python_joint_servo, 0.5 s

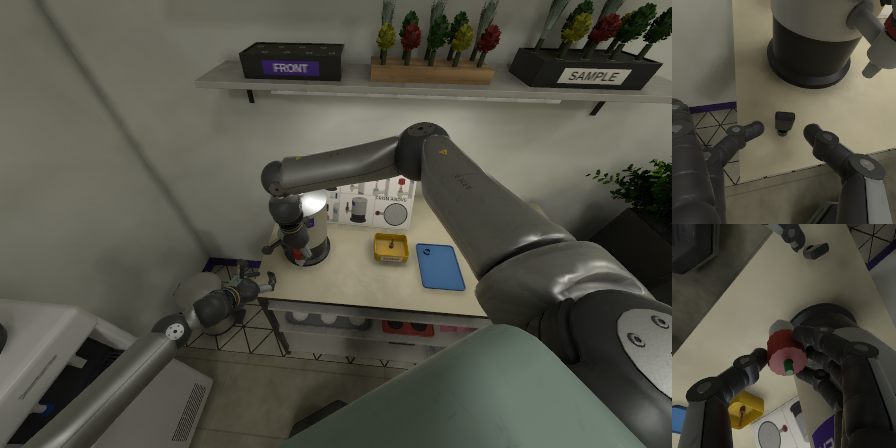R joints 90 21 -106 87 -74 -9 135, 583 -114 171, 15 -8 -99, 92 36 11, 36, tips 0 -24 144, 23 17 145, 0 30 148, -23 18 145. L joints 29 34 -60 94 -19 -25 139, 596 15 84, 57 -55 -61, -69 -72 1, 39, tips 0 29 145, 23 -96 135, 0 -28 146, -23 -103 129. Torso joints 852. Base. Head -25 47. Camera 128 -33 779, 62 -28 -73, -42 -91 0
right.servo_j([1.568, 0.359, -1.850, 1.515, -1.298, -0.160, 2.362])
right.gripper.move(0.036)
right.move_thumb(0.000, -0.024, 0.144)
right.move_index(0.023, 0.017, 0.145)
right.move_middle(0.000, 0.030, 0.148)
right.move_ring(-0.023, 0.018, 0.145)
left.servo_j([0.513, 0.588, -1.042, 1.639, -0.325, -0.441, 2.428])
left.gripper.move(0.039)
left.move_thumb(0.000, 0.029, 0.145)
left.move_index(0.023, -0.096, 0.135)
left.move_middle(0.000, -0.028, 0.146)
left.move_ring(-0.023, -0.103, 0.129)
torso.move(0.852)
base.move(0.000, 0.000, 0.000)
head.move(-0.429, 0.817)

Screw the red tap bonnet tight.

right.servo_j([1.647, 0.331, -1.967, 1.530, -1.214, -0.089, 1.733])
right.gripper.move(0.049)
right.move_thumb(0.000, -0.033, 0.144)
right.move_index(0.023, 0.029, 0.146)
right.move_middle(0.000, 0.034, 0.147)
right.move_ring(-0.023, 0.030, 0.146)
left.servo_j([0.514, 0.591, -1.039, 1.647, -0.329, -0.446, 2.432])
left.move_index(0.023, -0.100, 0.132)
torso.move(0.850)
